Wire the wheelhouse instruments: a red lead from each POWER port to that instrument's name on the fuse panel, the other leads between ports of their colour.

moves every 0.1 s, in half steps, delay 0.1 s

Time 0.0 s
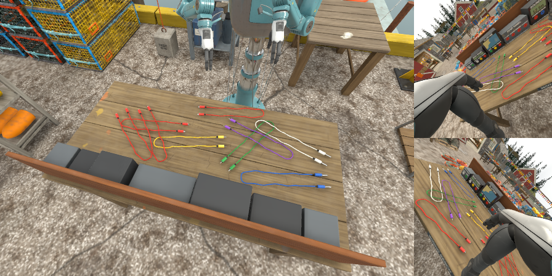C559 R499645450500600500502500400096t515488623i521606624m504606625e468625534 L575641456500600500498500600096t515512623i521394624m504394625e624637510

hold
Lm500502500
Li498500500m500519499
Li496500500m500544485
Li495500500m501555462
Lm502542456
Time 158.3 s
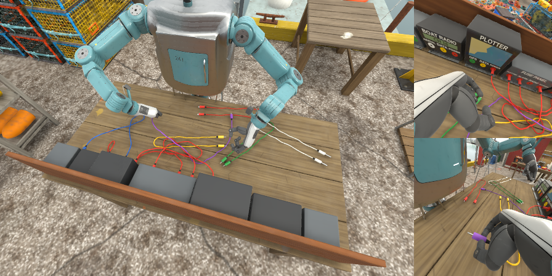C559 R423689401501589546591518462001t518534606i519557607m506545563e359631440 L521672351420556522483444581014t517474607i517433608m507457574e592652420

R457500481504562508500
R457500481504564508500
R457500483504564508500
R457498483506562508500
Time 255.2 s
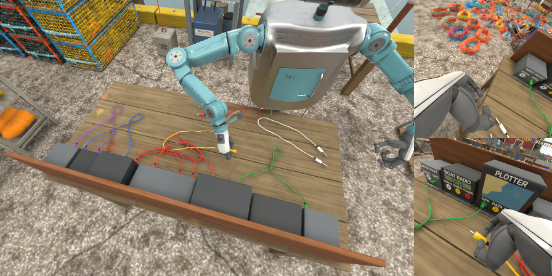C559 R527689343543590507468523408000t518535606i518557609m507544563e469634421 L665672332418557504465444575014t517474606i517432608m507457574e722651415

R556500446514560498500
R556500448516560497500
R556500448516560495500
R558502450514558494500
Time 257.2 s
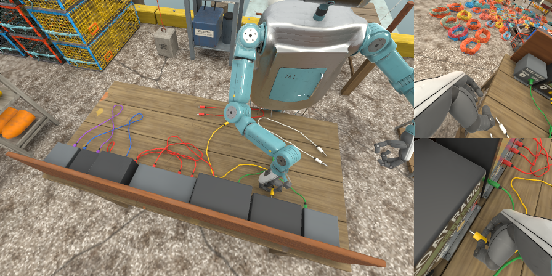C559 R568703305545580460421556524000t518535606i518557609m507544563e530660379 L665672332418557504465444575014t517474606i517432608m507457574e722651415

R500500500
hold
hold
hold
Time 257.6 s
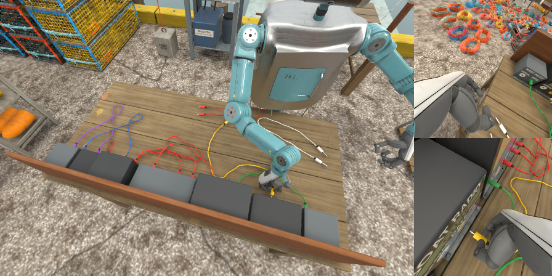C559 R568703305545580460421556524000t518535606i518557609m507544563e530660379 L665672332418557504465444575014t517474606i517432608m507457574e722651415

hold
R498498494500496500500
R494498490500492500500
R491496484500490500500
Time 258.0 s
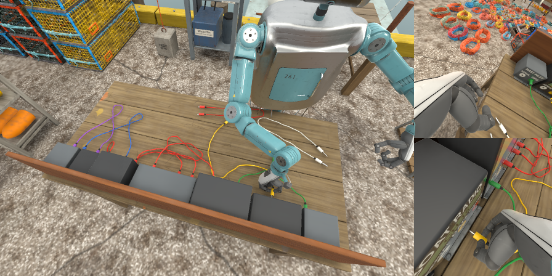C559 R568703303546580461420556521000t518535606i518557609m507544563e530659379 L665672332418557504465444575014t517474606i517432608m507457574e722651415

R491498480500492500500
R493498480
R495500480
R497500484
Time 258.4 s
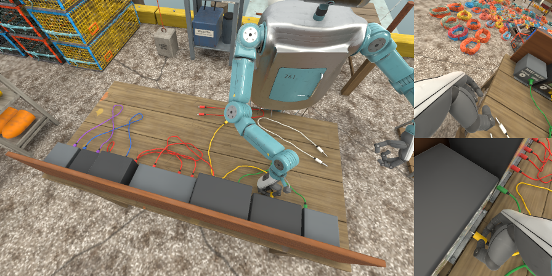C559 R566703300547580463419556518000t518535606i518557609m507544563e531657376 L665672332418557504465444575014t517474606i517432608m507457574e722651415

R496500490
hold
R498500494
hold
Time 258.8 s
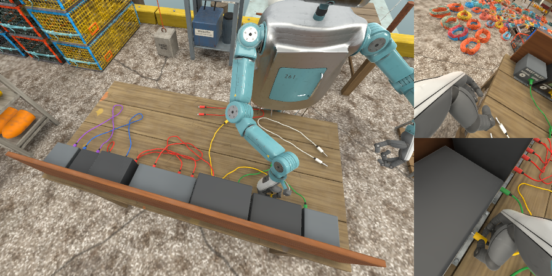C559 R566703298547580463419556518000t518535606i518557609m507544563e531656376 L665672332418557504465444575014t517474606i517432608m507457574e722651415

hold
R498500500
hold
hold
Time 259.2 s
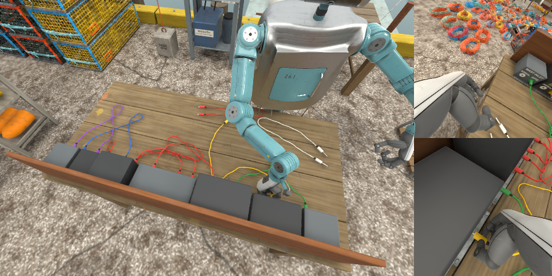C559 R566703298547580463419556518000t518535606i518557609m507544563e531656376 L665672332418557504465444575014t517474606i517432608m507457574e722651415

R498500496498500500500
R498500490496502502500
R497498484494506502500
R497496478492506502500
R495496476492506502500
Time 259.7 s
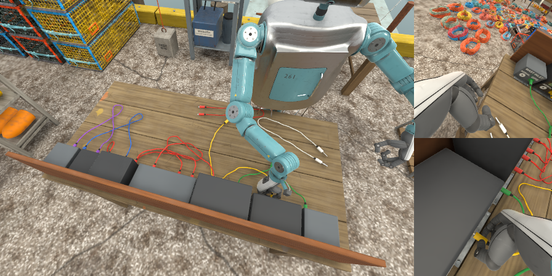C559 R566703297545579459419556519000t517535606i518557609m507544563e532656376 L665672332418557504465444575014t517474606i517432608m507457574e722651415

R497496480492504502500
hold
hold
R498498492t503518489i504481487 L496506502498514498500
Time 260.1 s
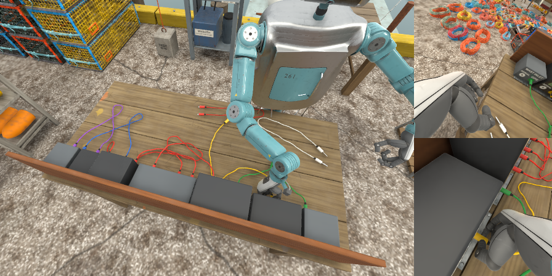C559 R566703296544578456419556519000t516536606i518557609m507544563e532656376 L665671332418557504465444575014t517474606i517432608m507457574e722651415

R500498502t501507497i501493497 L492512510494530494500
R502500504t500499500i500501500 L489518522490550490500
Rt500499500 L485522532486568490500
Rt500498500i500502500 L483524535484576489500
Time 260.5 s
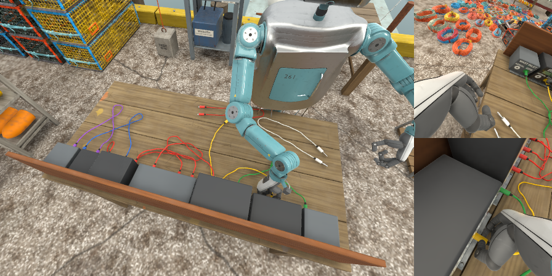C559 R565702296543578455419556518002t517534606i518559609m507544563e531657377 L663675337427562527490451587014t517474606i517432608m507457574e721650413

R502500502t500497500i500502500 L481524535482576491500
R502494504t499494500i499506499m500500502 L481524535480576493500
R504484510t500491501i499510499m500499506 L481524537478576495500
R503468522t500495501i499508499m500500506 L481524537478576499500
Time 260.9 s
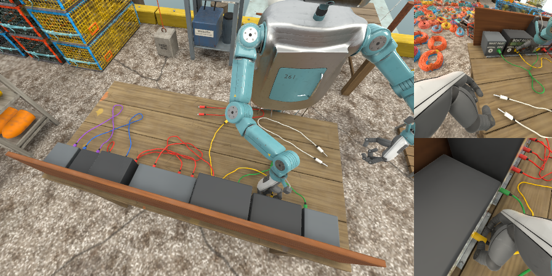C559 R566701297544578455419556518011t516528606i517565608m507544565e531657377 L660681346453572551537463585014t517474606i517432608m507457574e719652408

R501454534500496500500t501498500i500503499m500500506e472504509 L481524537480576501500
R486448548494486500500m500500505e445510520 L481524537480576503500
R464452555490474502500m500500504 L481524537480576505500
R440458560486460500500m500500503 L479524537480574509500
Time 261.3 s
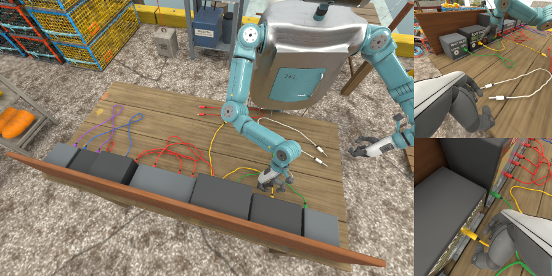C559 R563691307547576456417556508015t517526607i517568607m507544572e520660382 L657686354482579558579476557014t517474606i517432608m507457574e714655403

R424460559482448497500 L479524537482574511500
R416464561480444497500 L479526539486574514500
R414464559480444495500e371472594 L481524537485574516500
R416464559482444491500e377454600 L481524537487572518500e481504477
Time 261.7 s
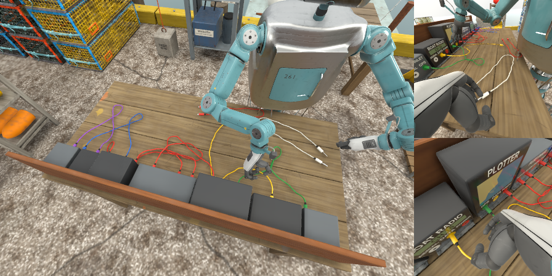C559 R547683320564570468423556469014t517526606i517568607m507544574e494658399 L654692362504585552599489509014t517474606i517432608m507457574e709658398

R418462559482444487500e388438604 L481522537491568518500e489494474
R418462559484446485500 L487518532496554514500e495490478
R422464555486448486500 L491514520496538510500e492496486
R437470542488458488500 L496506510498520506500e494500494
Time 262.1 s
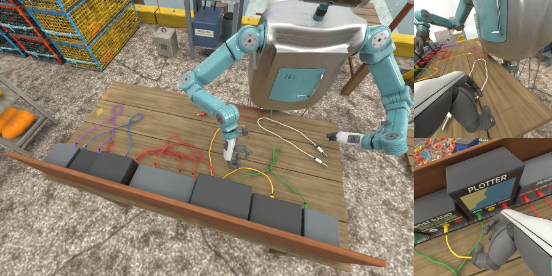C559 R532675332577562486444556439014t517526606i517568607m507544574e473643420 L651696368514589544596498472014t517474606i517432608m507457574e707657394

R455480528492472490500
R477490515496486494500
R494496504500494498500
R500500500
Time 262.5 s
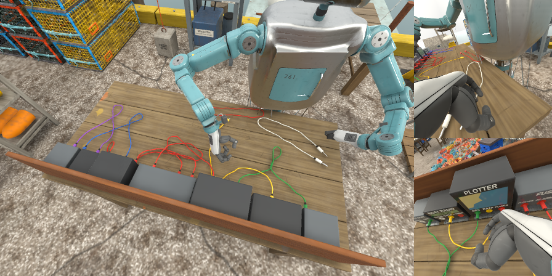C559 R524671338583556497459556428014t517526606i517568607m507544574e469636426 L651696369515589543594500467014t517474606i517432608m507457574e706657394

hold
hold
B500498499
B499492498
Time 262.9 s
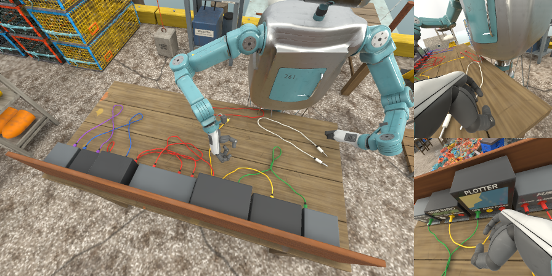C559 R524671338582556497459556428014t517526606i517568607m507544574e469636426 L650696369515589543594500467014t517474606i517432608m507457574e706657394

B498483496
B497475493
B496467491
B495459489
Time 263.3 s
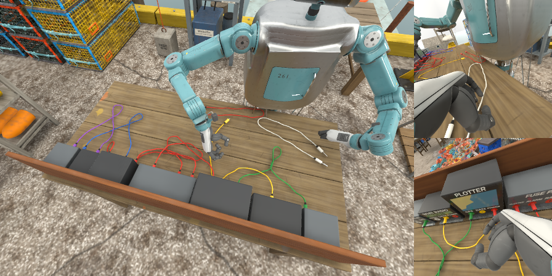C559 R509671342582557496458556429014t517526606i517568607m507544574e458636430 L636696370516589542594500465014t517474606i517432608m507457574e695657393

B494453488
B493448486
B493443484
B492438483
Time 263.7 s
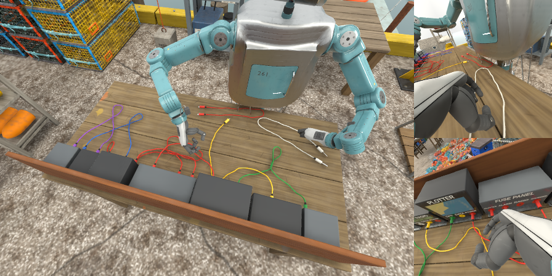C559 R480671350582557492454556431014t517526606i517568607m507544574e434636441 L608696372518589542592500460014t517474606i517432608m507457574e669657393

L498500500 B492435483
B491434482
B491433482
B491433482
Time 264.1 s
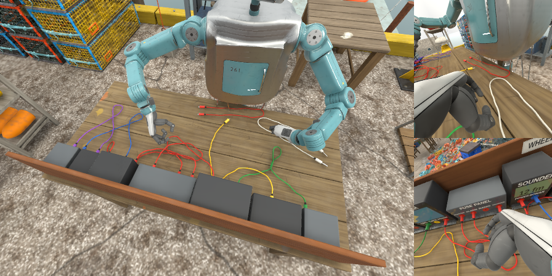C559 R449671361582556488451556433014t517526606i517568607m507544574e405636455 L578696377520589541590500456014t517474606i517432608m507457574e636657395

B492434482
B492437483
B492441484
B493445485
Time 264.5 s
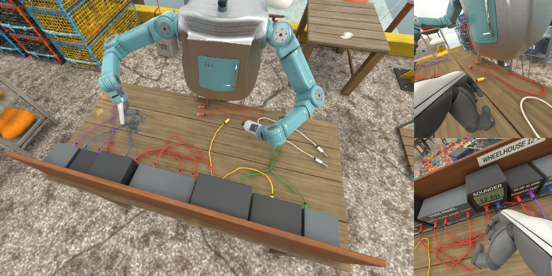C559 R413671376581556483447556436014t517526606i517568607m507544574e377636471 L542696384523589539587500450014t517474606i517432608m507457574e605657398

B494450486
B495456488
B495463490
B496470492
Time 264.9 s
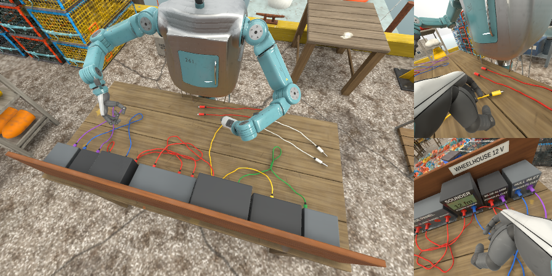C559 R393672385580556480445556438014t517526606i517568607m507544574e358636483 L523696389524589539585500448014t517474606i517432608m507457574e583657402

B497478494
B499487497
hold
hold
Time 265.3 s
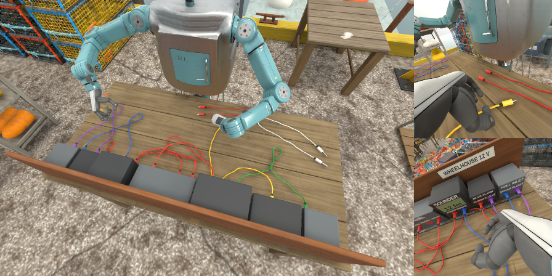C559 R386672389580556479445556439014t517526606i517568607m507544574e352636487 L516696391524589538585500447014t517474606i517432608m507457574e576657403

hold
hold
hold
hold
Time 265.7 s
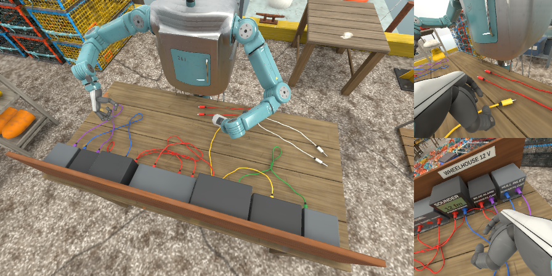C559 R386671389580556479445556439014t517526606i517568607m507544574e352636487 L516696391524589538585500447014t517474606i517432608m507457574e576657403

hold
L504514514500506500500
L509532530500514500500
L516552547500522500500
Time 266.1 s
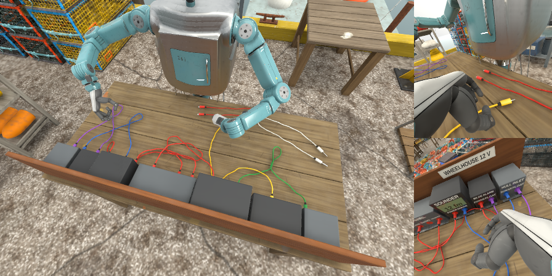C559 R386671389580556479445556439014t517526606i517568607m507544574e352636487 L517699394526589537582500443014t517474606i517432608m507457574e577658404

L520562555500526500500
L518558549500520500500
L515546535500512500500
L509530518
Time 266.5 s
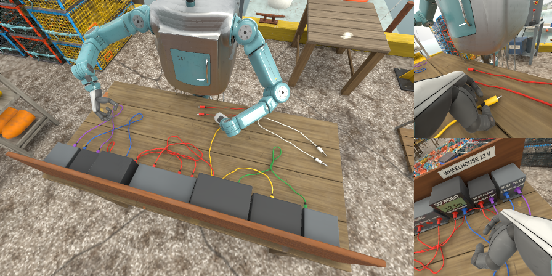C559 R386671389580556479445556439014t517526606i517568607m507544574e352636487 L521711403531589533573500432014t517474606i517432608m507457574e578661409

L506518508
hold
hold
hold
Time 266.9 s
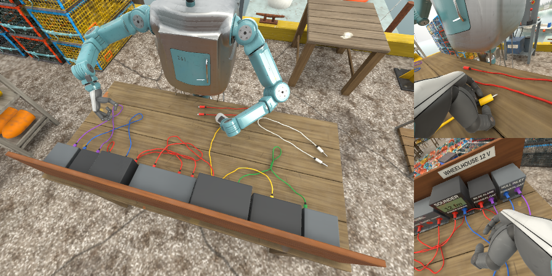C559 R386671389580556479445556439014t517526606i517568607m507544574e352636487 L522713404531589533573500431014t517474606i517433608m507457574e579662410

Lt500495500i500505500
hold
Li500505500
Li501505500
Li501505500
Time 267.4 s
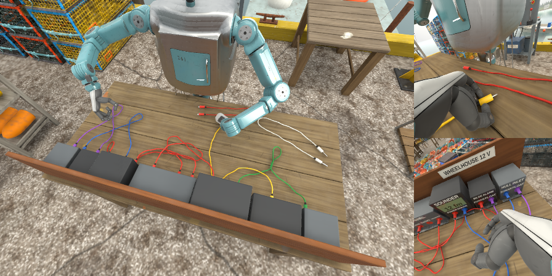C559 R386671389580556479445556439014t517526606i517568607m507544574e352636487 L522713405531589533573500431006t518469606i518439608m507457574e579662410

Lt500498500i501505500
Lt500497500i500505500
Li499500500
Lt500492497i501507496m500500498
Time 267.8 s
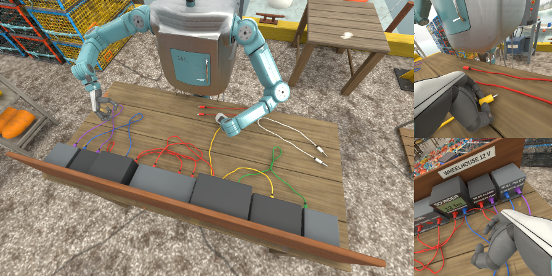C559 R386671389580556479445556439014t517526606i517568607m507544574e352636487 L522713405531589533573500431003t518468606i518442608m507457574e579662410

Lt502484491i504515490m500500497
Lt503478486i505521485m500500497
Lt502480488i504519487m500500497
L500498500t502483491i504517490m500500497
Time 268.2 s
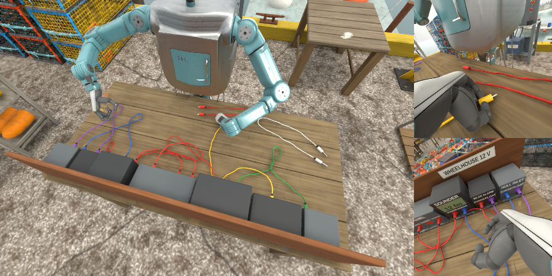C559 R386671389580556479445556439014t517526606i517568607m507544574e352636487 L522713405531589533573500431000t518465605i519443607m507457571e579662410

L500490500t501487493i503514492m500500497
L500474498t501490495i503512494m500500497
L496452496i502511494m500500497
L494442496m500500497
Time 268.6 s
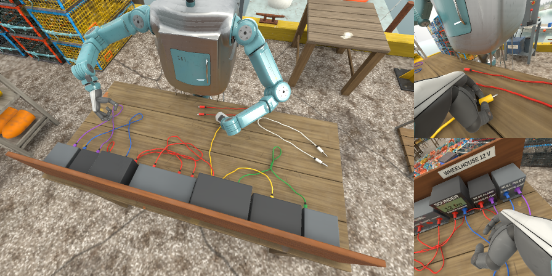C559 R386671389580556479445556439014t517526606i517568607m507544574e352636487 L522708404531589533573500431001t518466606i518443608m507457567e579660409

L494446494m500500497e509474476
L498462496e509472478
L500482498m500499498
hold
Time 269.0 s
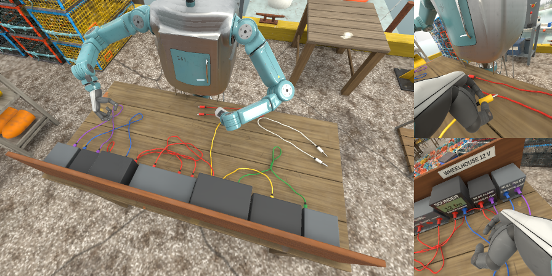C559 R386671389580556479445556439014t517526606i517568607m507544574e352636487 L521699403531589533573500431001t518466606i518443608m507456564e581656406

hold
hold
L500496490500488500500
L501490480500474500500
L501484468498456500500
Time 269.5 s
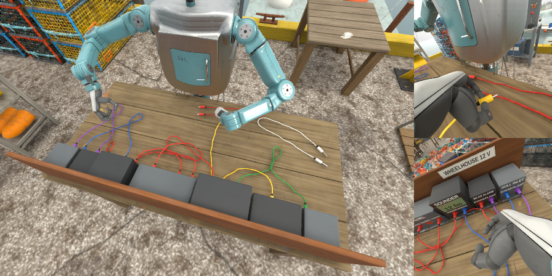C559 R386671389580556479445556439014t517526606i517568607m507544574e352636487 L521699402529589535577500436001t518466606i518443608m507456563e582655406

L501480460498442500500
L503478456498434500500
L503478456500434500500
L501478456500434500500t501489494i503512493m500499499
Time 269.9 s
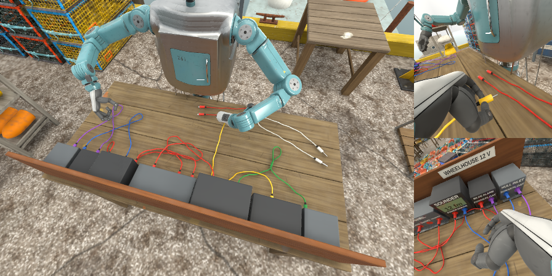C559 R386671389580556479445556439014t517526606i517568607m507544574e352636487 L521694393510589544598499479001t518466606i519443608m507456563e591650411

L502478454498434500500t500490495i502511494
L504480454498434500500
L503482456498434500500
L501488458498434498500t501490495
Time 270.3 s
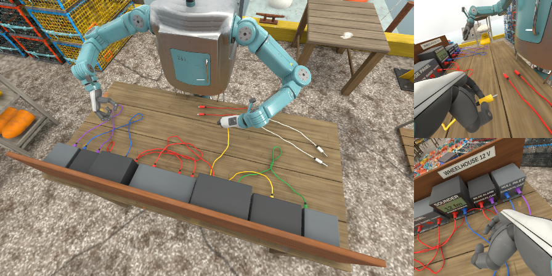C559 R386671389580556479445556439014t517526606i517568607m507544574e352636487 L520690384492590543598499522002t518466606i518443608m507455562e600642417

L501492458500434498500t501489494i502512493
L501496456500434500500t502486492i503514491
L501500456498434500500t502484491i501516489
L501500458498434500500t503482489i498517489
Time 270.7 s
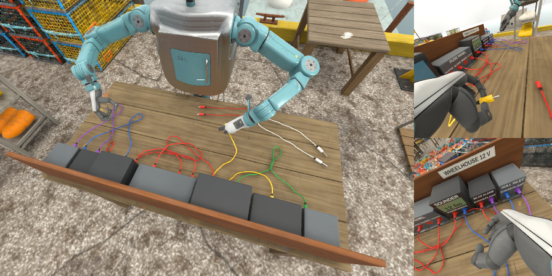C559 R386671389580556479445556439014t517526606i517568607m507544574e352636487 L520689374472590533572498569001t516465606i521444607m507455562e605635421

L501500458500434500500t504479487i502519486
L501500458502434498500t505477485i504521484
L499500458502434498500
L501500456500434500500
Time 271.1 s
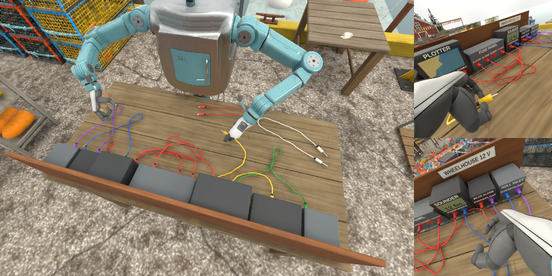C559 R386671389580556479445556439014t517526606i517568607m507544574e352636487 L520689364461590517532496595001t518465606i519443607m507455562e605637423

L501500456498432500500t503478486
L501500456498432498500
L501502456500432498500
L499506456502432498500
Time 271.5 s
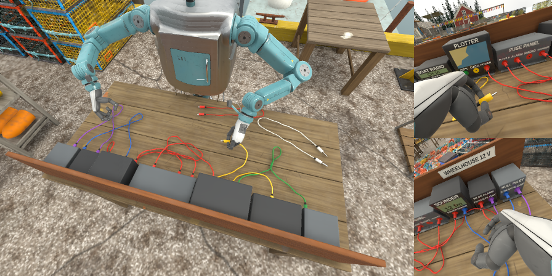C559 R387671389580556479444556439014t517526606i517568607m507544574e352636487 L520689355457590499490497599001t518465605i519443607m507455562e596653424

L499512458502432498500
L499514458500434498500
L499516458500434498500e413552467
L497516458502434498500e409542463
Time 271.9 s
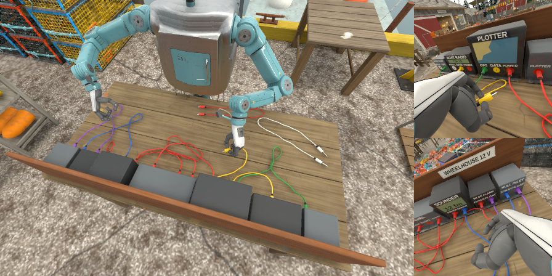C559 R386671389580557479444556439014t517526606i517568607m507544574e352636487 L520691344464591477439496579001t518465605i519443607m507455562e578667418

L497516458502434500500e405532461
L495516458502434500500e403522461
L497518458502436498500e405512459
L494526454500446498500e415502463
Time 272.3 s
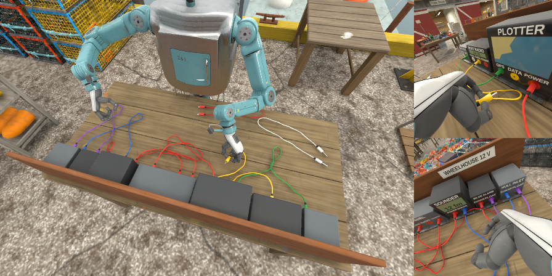C559 R386671389580557479444556439014t517526606i517568607m507544574e352636487 L520695335478591465409495542001t518465606i519443607m507455562e559672410

L492534448500460500500
L490536444500478500500
L488532442500492500500
L490520452
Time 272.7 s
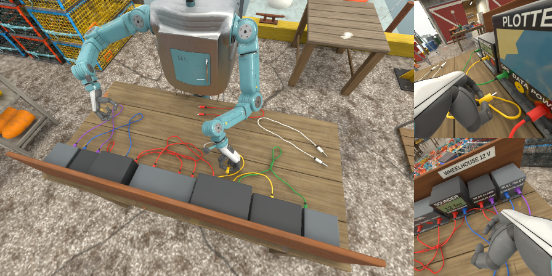C559 R386671389580557479444556439014t517526606i517568607m507544574e352636487 L519701325486591462403495524001t519465606i519443607m507455562e546670403

L493508468
L497502484
Lt501481488i504519487
L500500500t501485491i504515490m500499498
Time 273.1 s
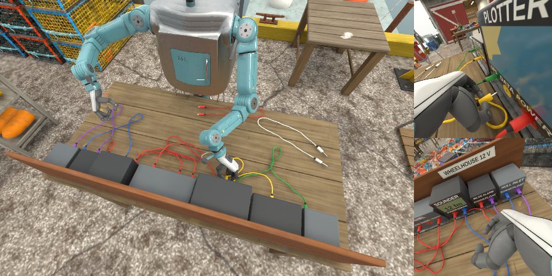C559 R386671389580556479444556439014t517526606i517568607m507544574e352636487 L518703318486591462403495524001t519465606i519443607m507455562e543668401

Lt500489494i502512493
Lt500491495i502511494m500500499
Lm500501501
hold
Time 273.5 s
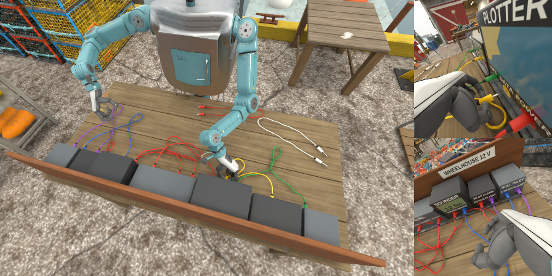C559 R386671389580556479445556439014t517526606i517568607m507544574e352636487 L517703319486591462403495524002t518466606i518443608m507454561e543668401

hold
L500502498
L498504494
L494506488500502500500
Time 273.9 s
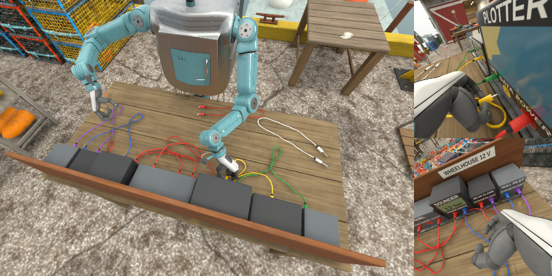C559 R386671389580556479445556439014t517526606i517568607m507544574e352636487 L517704318486591462403495524002t518466606i519443608m507455562e543668401

L493506484500504500500
L493506484500504500500
L494502488
hold
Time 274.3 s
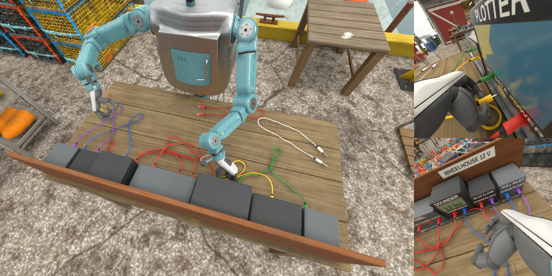C559 R386671389580556479444556439014t517526606i517568607m507544574e352636487 L516705315485591462404495526002t518466606i519443608m507455562e541667399

L500500498
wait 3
L500498498
L502496496
L500496492
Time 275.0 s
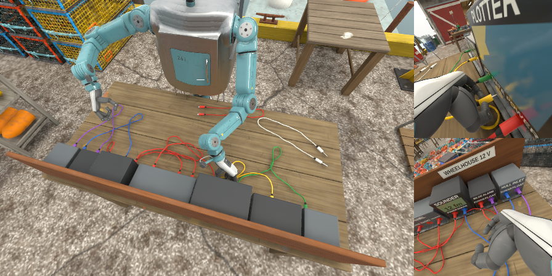C559 R386671389580556479445556439014t517526606i517568607m507544574e352636487 L516704314485591462404495526002t518466606i519443608m507455562e541667399

L498496486
L496498486
L498498488
Lt501489494i503512493m500500501
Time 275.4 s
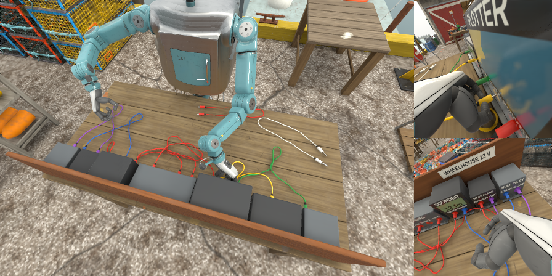C559 R387671389580556479445556439014t517526606i517568607m507544574e352636487 L516704312485591462404495526002t518466606i519443608m507455562e539665397

L498500496t501486492i503514491
Lt502484490i504516489
Lt502481489i504518488
Lt503479487i505520486
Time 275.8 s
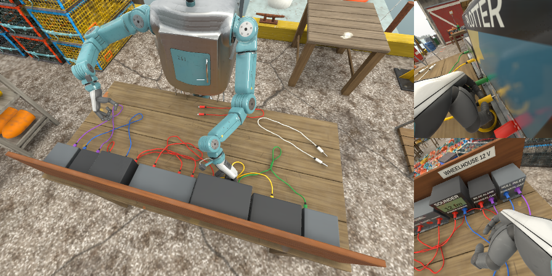C559 R386671389580556479445556439014t517526606i517568607m507544574e352636487 L516704312485591462404495526002t518466606i519443607m507455563e539665397

L498498494498500500500t503477485i505521484
L496498492496500502500t503476485i505523484
L494496488494500502500
L491494482490500502500
